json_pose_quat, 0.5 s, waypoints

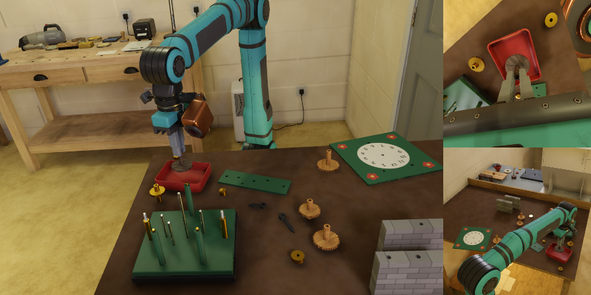R 606 -137 999, 0 0 -100, -98 22 0, 11. Base. Camera 1335 164 1453, -83 -21 -51, -19 98 -10
{"arm": {"position": [0.606, -0.137, 0.999], "rotation": [0.000, -0.625, 0.781, 0.000], "gripper": 0.011}, "base": [0.000, 0.000, 0.000]}

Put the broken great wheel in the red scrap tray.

{"arm": {"position": [0.608, -0.138, 0.960], "gripper": 0.000}}
